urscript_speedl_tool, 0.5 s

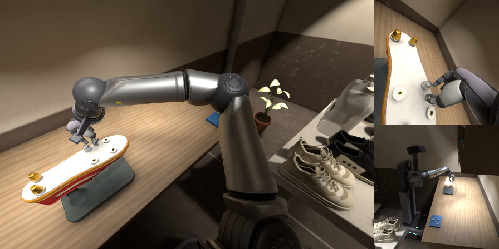R -299 339 267, 0 100 0, -98 0 22, 12, tips 13 23 105, 13 57 106, 6 37 63, -8 34 55. Base. Head -36 44. Camera 510, 0 70 71, 100 0 0

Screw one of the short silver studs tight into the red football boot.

speedl(in_tool([0.005, 0.000, 0.001, 0.00, 0.00, 0.00]), a=5)
rq_move(219)
set_thumb([0.000, 0.000, 0.000])
set_index([0.000, 0.000, 0.000])
set_middle([0.000, 0.000, 0.000])
set_ring([0.000, 0.000, 0.000])
set_base([0.000, 0.000, 0.000])
set_head([0.00, 0.00])
